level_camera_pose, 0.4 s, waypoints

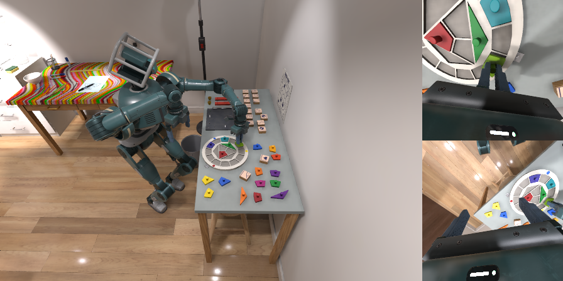R -176 684 764, 0 100 0, 53 0 85, 110. L 125 920 927, -1 99 -12, 69 9 72, 12. Base. Camera 967, -3 70 71, 100 4 0
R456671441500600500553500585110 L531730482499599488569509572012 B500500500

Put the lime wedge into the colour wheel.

L531731482499599488568509573000 B501500500
